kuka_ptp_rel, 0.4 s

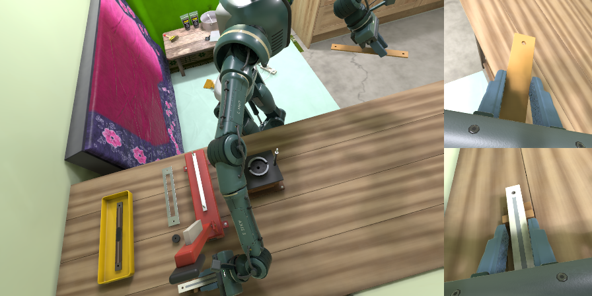R joints 60 80 -110 39 70 -74 -60, 116 -845 33, -68 -49 -55, -58 81 0, 26. L joints 104 22 -93 119 54 -92 -83, 478 25 259, 75 -1 -66, -1 -100 0, 30. Torso joints 409. Base. Camera 261 -780 803, -29 44 -85, 93 35 -13

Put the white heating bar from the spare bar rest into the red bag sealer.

R: PTP_REL {A1 0.20, A2 0.48, A3 -0.01, A4 0.95, A5 -0.56, A6 0.15, A7 0.25}
R: GRIP(12.0)
L: GRIP(21.5)
